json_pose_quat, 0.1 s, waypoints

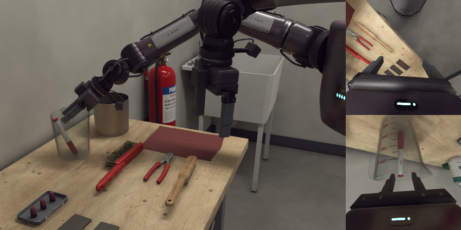R 748 -529 142, 76 -15 -63, 20 98 1, 45. L 506 -41 280, 3 0 -100, 5 100 0, 110. Camera 860 586 582, -36 -85 -38, -92 39 1
{"right": {"position": [0.748, -0.529, 0.142], "rotation": [0.426, 0.094, 0.899, -0.041], "gripper": 0.045}, "left": {"position": [0.506, -0.041, 0.280], "rotation": [0.017, 0.023, 1.000, 0.000], "gripper": 0.110}}

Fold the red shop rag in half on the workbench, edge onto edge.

{"right": {"position": [0.730, -0.521, 0.182], "rotation": [0.422, 0.096, 0.900, -0.045]}, "left": {"position": [0.490, -0.078, 0.260], "rotation": [0.062, 0.090, 0.994, -0.009], "gripper": 0.070}}
